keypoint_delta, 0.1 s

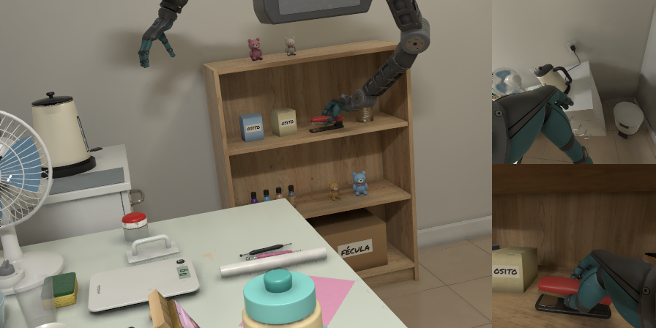R 273 540 2470, -61 75 25, -7 -38 92, 22, tips 16 27 124, 22 66 125, 4 63 125, -12 63 121. L -324 178 2089, 2 99 17, 79 -12 60, 96, tips 15 12 123, 21 -106 124, 4 -106 125, -13 -107 122. Base. Camera 583, -3 27 96, 99 11 0

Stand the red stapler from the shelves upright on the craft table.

R500497497499495514502506487t503530489i499480493m500493497r500498499 L500500500
